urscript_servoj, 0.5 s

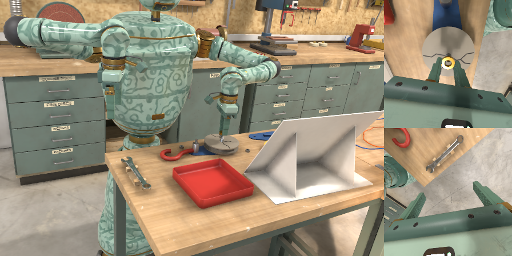R joints 132 62 -109 115 143 -112 28, 438 -296 244, 1 1 -100, 87 -50 0, 110. L joints 85 45 -86 124 114 -110 5, 402 162 79, -1 -1 -100, -94 33 1, 28. Torso joints 273. Base. Camera 1382 -643 622, -76 51 -40, 52 85 8
servoj([2.2992, 1.0804, -1.9003, 2.0117, 2.5039, -1.9558, 0.4877]) # right
rq_move(0) # right
servoj([1.4878, 0.7807, -1.4981, 2.1602, 1.9815, -1.9156, 0.0807]) # left
rq_move(191) # left
set_torso([0.273])
set_base([0.000, 0.000, 0.0000])

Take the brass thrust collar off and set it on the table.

servoj([1.4539, 0.9667, -1.4534, 2.1809, 1.9797, -1.8929, -0.0969]) # left
rq_move(255) # left
set_base([0.000, 0.000, 0.0001])
